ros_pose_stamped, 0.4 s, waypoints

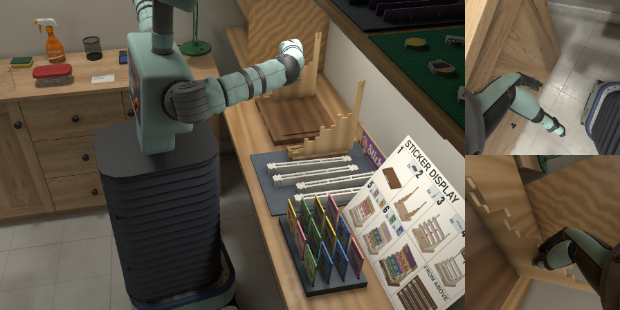R 580 158 978, 46 -4 -89, 10 99 0, 7, tips 12 30 106, 17 49 106, 3 49 106. L 68 431 751, -24 -52 -82, -34 -74 58, 81, tips 13 10 103, 18 -89 104, 3 -90 105. Base. Camera -162 -1284 1844, 24 75 -62, 95 -32 -1
right_pose: {position: {x: 0.5800, y: 0.1583, z: 0.9777}, orientation: {x: 0.051, y: 0.970, z: -0.010, w: 0.237}}
right_gripper: {position: 0.0065}
right_thumb: {thumb_x: 0.0120, thumb_y: 0.0296, thumb_z: 0.1055}
right_index: {index_x: 0.0170, index_y: 0.0488, index_z: 0.1062}
right_middle: {middle_x: 0.0028, middle_y: 0.0486, middle_z: 0.1056}
left_pose: {position: {x: 0.0681, y: 0.4307, z: 0.7512}, orientation: {x: 0.931, y: -0.205, z: -0.065, w: 0.295}}
left_gripper: {position: 0.0806}
left_thumb: {thumb_x: 0.0127, thumb_y: 0.0103, thumb_z: 0.1033}
left_index: {index_x: 0.0178, index_y: -0.0890, index_z: 0.1043}
left_middle: {middle_x: 0.0034, middle_y: -0.0895, middle_z: 0.1052}
base: {forward: 0.0000, left: 0.0000, turn_left: 0.000}

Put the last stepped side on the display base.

right_pose: {position: {x: 0.5604, y: 0.1538, z: 1.0135}, orientation: {x: 0.051, y: 0.970, z: -0.010, w: 0.237}}
right_gripper: {position: 0.0181}
right_thumb: {thumb_x: 0.0129, thumb_y: 0.0240, thumb_z: 0.1043}
right_index: {index_x: 0.0172, index_y: 0.0547, index_z: 0.1051}
right_middle: {middle_x: 0.0038, middle_y: 0.0542, middle_z: 0.1053}
left_pose: {position: {x: 0.0680, y: 0.4307, z: 0.7513}, orientation: {x: 0.931, y: -0.205, z: -0.065, w: 0.294}}
base: {forward: 0.0001, left: 0.0001, turn_left: 0.000}
